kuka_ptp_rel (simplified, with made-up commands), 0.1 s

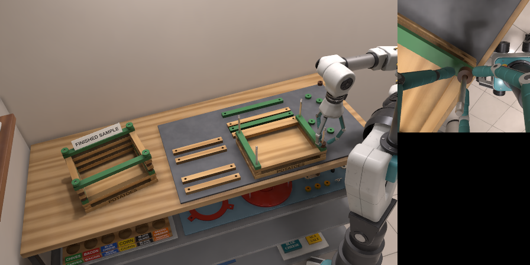R joints 64 76 -54 144 -92 97 97, 290 -232 104, 7 3 -100, -85 53 -5, 30, tips 0 -21 200, 19 10 200, -18 11 199. Torso joints 312. Base. Camera -151 800 1144, 55 -50 -66, -74 -67 -11

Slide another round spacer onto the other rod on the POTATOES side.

PTP_REL {A1 3.58, A2 -0.68, A3 0.95, A4 -1.14, A5 3.73, A6 2.39, A7 0.26}
GRIP(30.1)
